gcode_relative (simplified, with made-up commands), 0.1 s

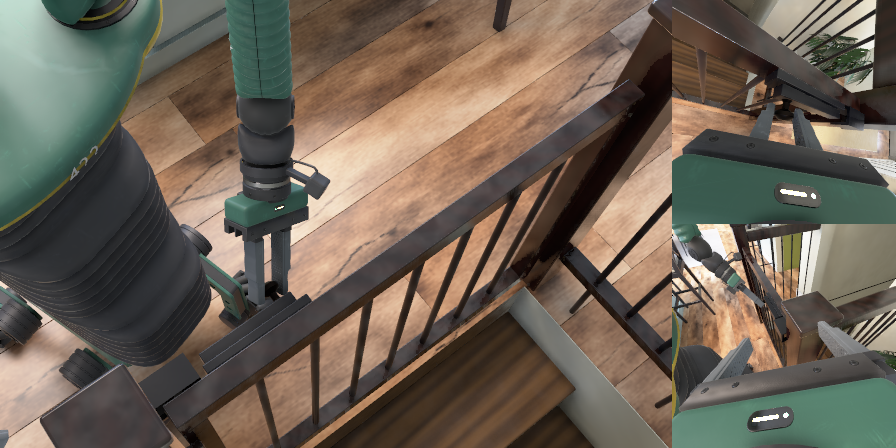R 334 -285 1062, 55 63 -54, 81 -56 16, 110. L 466 31 870, 38 -56 -74, -29 -83 48, 31. Camera 747 -251 1958, -22 35 -91, 82 57 2

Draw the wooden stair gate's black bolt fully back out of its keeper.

T1 G91 G1 X0.0 Y0.1 Z0.0
T2 G91 G1 X0.0 Y0.1 Z0.0 A0.0 B0.0 C0.0 S0.0
